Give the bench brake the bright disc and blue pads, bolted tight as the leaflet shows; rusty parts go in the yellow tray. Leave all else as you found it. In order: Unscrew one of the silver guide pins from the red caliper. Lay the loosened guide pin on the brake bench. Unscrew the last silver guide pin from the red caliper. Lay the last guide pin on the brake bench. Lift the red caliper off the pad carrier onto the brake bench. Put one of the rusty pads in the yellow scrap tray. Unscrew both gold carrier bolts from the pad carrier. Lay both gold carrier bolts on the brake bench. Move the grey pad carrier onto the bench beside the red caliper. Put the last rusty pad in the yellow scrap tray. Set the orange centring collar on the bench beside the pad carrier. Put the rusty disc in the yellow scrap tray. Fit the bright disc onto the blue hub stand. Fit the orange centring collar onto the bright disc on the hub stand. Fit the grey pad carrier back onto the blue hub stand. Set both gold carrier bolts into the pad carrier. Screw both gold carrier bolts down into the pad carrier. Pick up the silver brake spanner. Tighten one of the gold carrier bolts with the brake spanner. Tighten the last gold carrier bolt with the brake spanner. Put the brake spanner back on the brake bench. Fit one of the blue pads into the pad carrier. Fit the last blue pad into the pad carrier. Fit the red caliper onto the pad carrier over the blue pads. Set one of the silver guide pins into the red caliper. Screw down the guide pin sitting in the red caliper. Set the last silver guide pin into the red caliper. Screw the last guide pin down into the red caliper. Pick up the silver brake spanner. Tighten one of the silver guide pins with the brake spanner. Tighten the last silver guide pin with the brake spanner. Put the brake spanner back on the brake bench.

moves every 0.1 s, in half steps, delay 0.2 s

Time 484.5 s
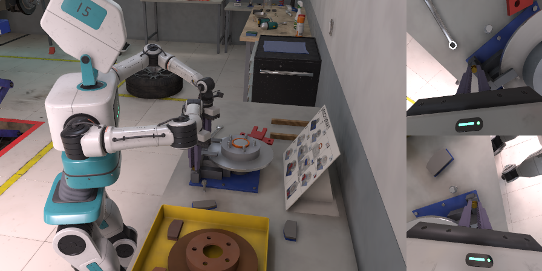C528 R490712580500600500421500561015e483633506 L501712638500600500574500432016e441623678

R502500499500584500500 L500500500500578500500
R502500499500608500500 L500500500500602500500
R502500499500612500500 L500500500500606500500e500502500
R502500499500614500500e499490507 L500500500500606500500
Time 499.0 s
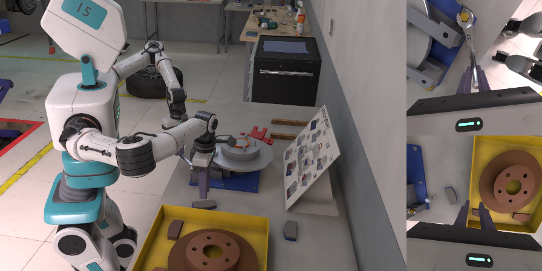C528 R499694511500600500477500403028e457619448 L472712609500600500414500449016e444619674

L497500504
hold
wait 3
L488498511
L476496522
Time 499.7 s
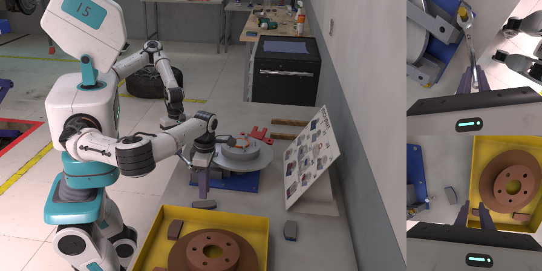C528 R499694511500600500477500403028e457619448 L470712610500600500414500448016e443619675

L462488526499492498500
L451480527500482500500
L447484536500458500500e446494539
L451494547500436500500e437502543
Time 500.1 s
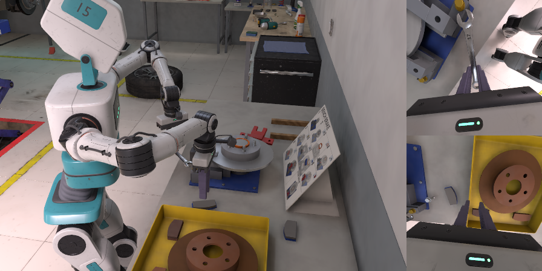C528 R499694511500600500477500403028e457619448 L465711614501600500416500446016e438619680

L465498560498428501500e426514545
L483500569499428503500
L505502568501430502500
L520504557502434499500e458530523
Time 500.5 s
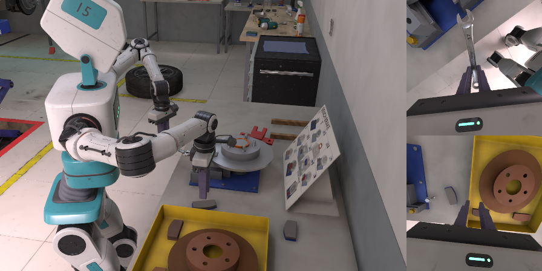C528 R499694511500600500477500403028e457619448 L456709622501600500439500420016e423619689

L524502539502452499500e475526516
L518502524500470500500e489514506
L510500510500486500500e496502502
L504500503
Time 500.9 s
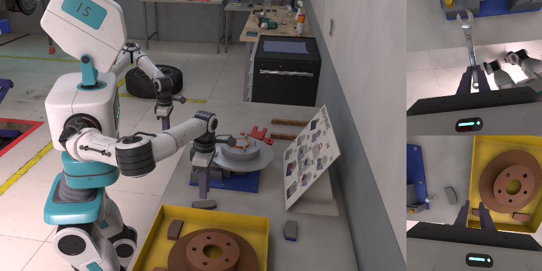C528 R499694511500600500477500403028e457619448 L458710636501600500489500401016e413626695

hold
hold
L507502501
L513506500500502500500
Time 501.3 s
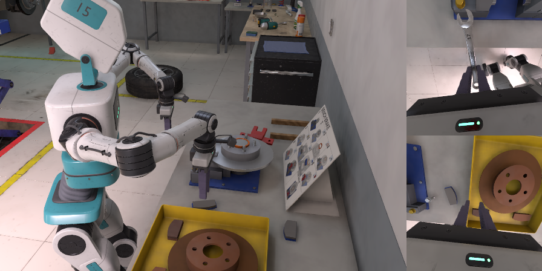C528 R499694511500600500477500403028e457619448 L459710638500600500496500400016e413626695

L516508500
L517506502
L520504503
L525500504
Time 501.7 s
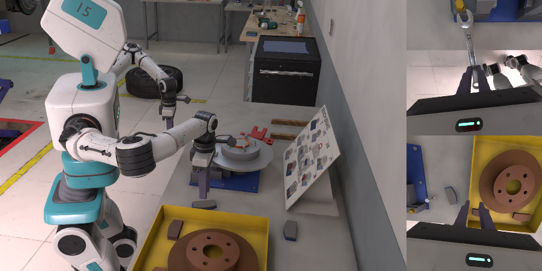C528 R499694511500600500477500403028e457619448 L462711638500600500495500400016e415626694

L526498506502502499500
L525498509501504497500
L519500531499524498500
L512500555500546500500
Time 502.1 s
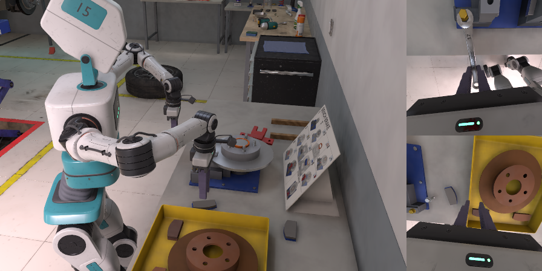C528 R499694511500600500477500403028e457619448 L467712639500600500494500400016e418625693

L519500567502556499500
L526500568504556498500e479502507
L533500564504556498500
L541498562504556498500
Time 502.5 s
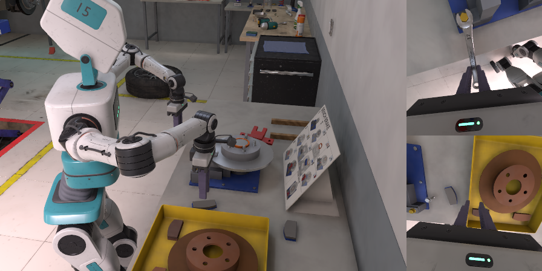C528 R499693511500600500477500403028e457619448 L470712650500600499461499408016e413628695

L550500559503558496500
L557500555503558496500
L565498549504558495500
L571498543504558495500
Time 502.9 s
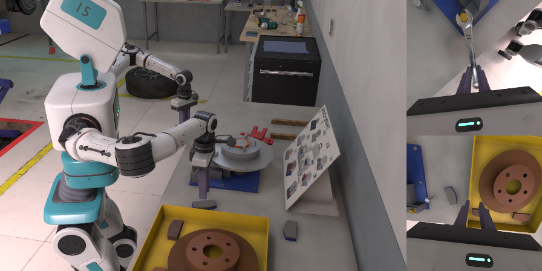C528 R499693511500600500477500403028e457619448 L478712662499600498426498432016e412628696

L576498536503558494500
L582498528502558492500e553494476
L587498521504560491500e554490470
L591496512504560491500e559496466
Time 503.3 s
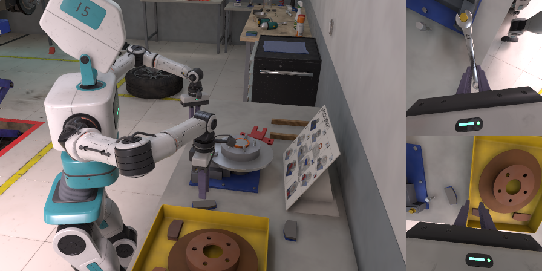C528 R499693511500600500477500403028e457619448 L488712669497600498407496463016e420628693

L594496501503560489500
L596496493503562489500
L597496481502562487500
L592496473500558488500
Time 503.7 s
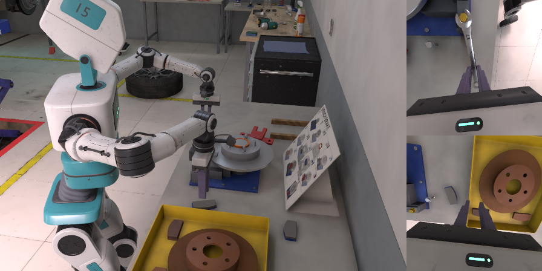C528 R499693511500600500477500403028e457619449 L501712671496600498400496504016e433628686

L572494474500540487500
L550494479
R504502498 L542494481
hold
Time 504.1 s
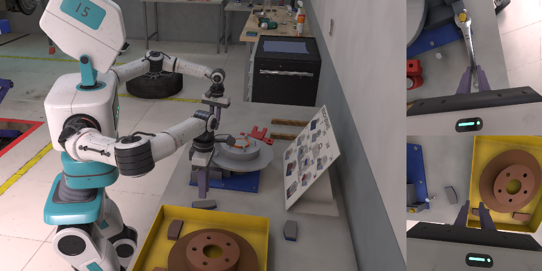C528 R498693511500600500477500403028e457619449 L512712670494600500407494537017e443630677

hold
L530492488500504487500
R504504500 L519492492500498487500
R504504500 L508492498498494488500
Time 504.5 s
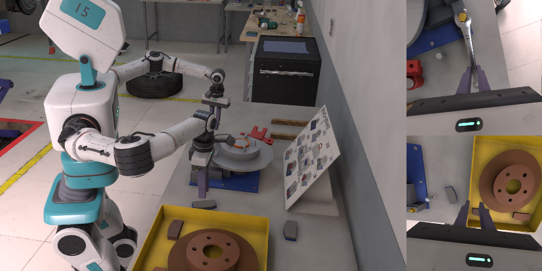C528 R498693511500600500477500403028e457619448 L512713670495600501407495537017e443631677

L501494502497494490500
L500496509497496495500
R501500502 L502496520
L501496522501498497500
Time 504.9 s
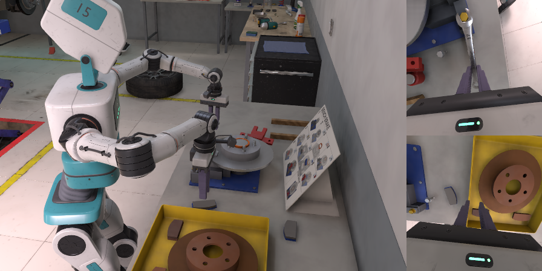C528 R499694510500600500477500403028e457619448 L512712670499600500406499534016e440629681

hold
hold
hold
R498500496 L502498495
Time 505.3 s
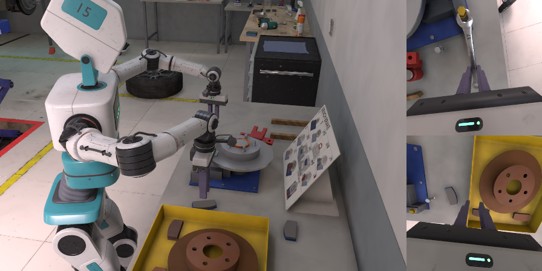C528 R499693511500600500477500403028e457619449 L511712673501600500406501533016e438630682

R499500498 L501500497498500501500
L502500508
L502500524
L501494527500490500500
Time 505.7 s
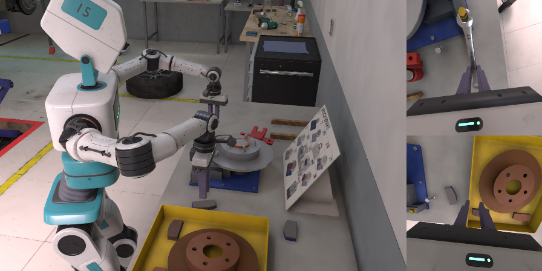C528 R499693511500600500477500403028e457619448 L512712673500600500406500533016e438630682

L496482518500472500500
L494478506500452500500
L491488496500436500500e495484503
L489498492500426500500
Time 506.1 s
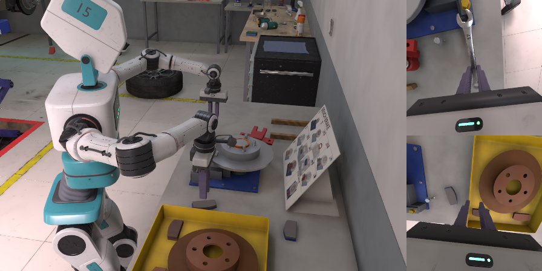C528 R499694511500600500477500403028e457619448 L512710677500600500403500524016e437630683

L489504492498422501500
L493506495498422501500
L495508496498422501500
L496512497500422500500
